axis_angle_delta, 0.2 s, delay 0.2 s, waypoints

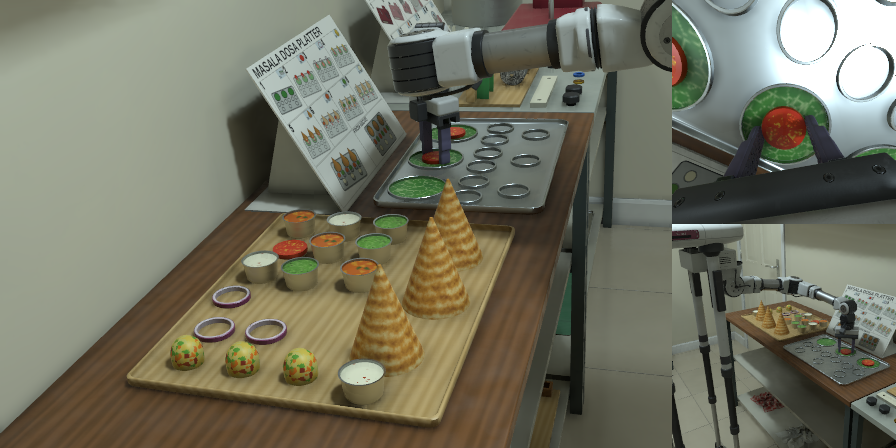R 671 -367 18, 1 0 -100, -70 71 0, 53. Base. Camera 267 1252 631, 33 -85 -41, -94 -32 -10

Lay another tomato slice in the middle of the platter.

position: 0.0 0.1 0.0; gripper: 6.9
base: 0.0 0.0 0.0
